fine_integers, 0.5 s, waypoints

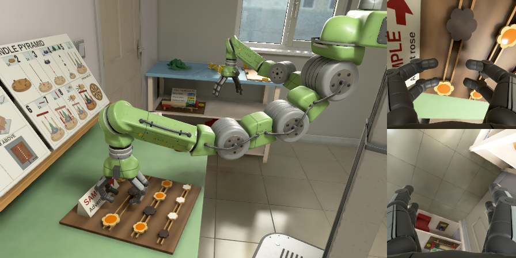R 594 -329 130, 0 0 -100, 60 80 0, 126, tips 18 -74 147, 18 74 147, -18 74 147, -18 -74 147. L 504 586 40, 0 0 -100, -90 -43 0, 41, tips 18 29 130, 18 -28 131, -18 -29 130, -18 29 131. Base. Camera 25 1065 566, 44 -80 -41, -86 -50 5
59447,-32866,13008,9983,29762,-4,12610,1842,-7385,14667,1842,7367,14672,-1842,7367,14672,-1842,-7367,14672,50418,58575,4009,26562,-16684,-20,4144,1805,2902,13018,1842,-2842,13053,-1842,-2890,13037,-1842,2891,13073,0,0,0

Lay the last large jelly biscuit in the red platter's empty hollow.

59428,-32846,13032,9986,29767,0,12610,1842,-7381,14669,1842,7362,14675,-1842,7362,14675,-1842,-7362,14675,49103,65119,2502,27117,-15967,-56,4160,1806,2850,13027,1842,-2825,13052,-1842,-2953,13040,-1842,2970,13090,-3,6,2
